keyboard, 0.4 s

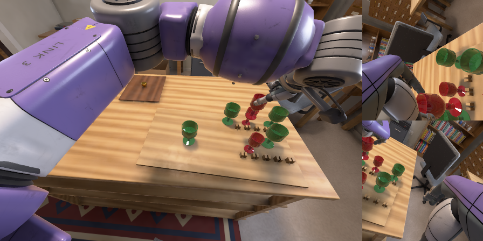R 404 169 40, 0 100 0, 34 0 94, 96, tips 15 -12 123, 21 106 124, 4 106 125, -13 107 122. L 247 251 312, -27 86 42, -85 0 -53, 21, tips 15 -22 124, 15 -71 125, 6 -44 64, -10 -41 57. Base. Head 20 48. Camera 460, 0 74 67, 100 0 0

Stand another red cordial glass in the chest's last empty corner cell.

L> a108 r10 w20 q10 x15 middle 0 -1 -1 ring -1 -2 -1
